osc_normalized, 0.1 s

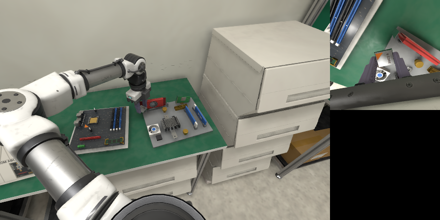R 762 46 83, 0 -1 -100, 80 -60 0, 37. Base. Camera 250 -8 597, 69 -7 -72, -10 -99 0

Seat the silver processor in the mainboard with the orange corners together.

[-0.003, 0.163, -0.006, -0.001, -0.004, 0.115, 0.44, 0.000, 0.000, 0.000]
